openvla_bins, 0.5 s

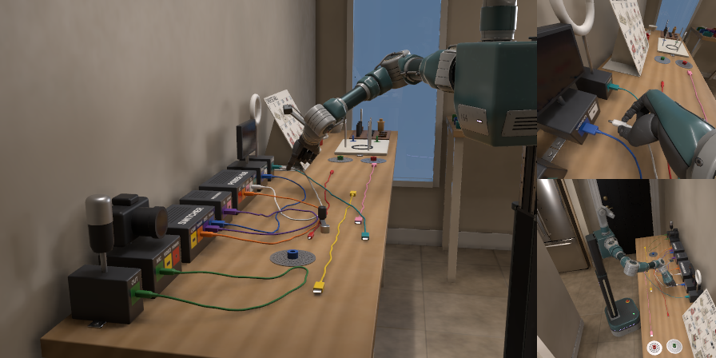R 70 -41 1834, -48 82 32, 26 -22 94, 0, tips 16 36 124, 16 57 125, 7 45 63, -10 43 56, -22 42 51. Base. Camera 454, -2 -97 -23

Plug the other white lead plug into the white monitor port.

111 140 148 127 135 125 0 127 125 130 127 130 130 128 128 128 128 128 128 128 128 128 128 128 128
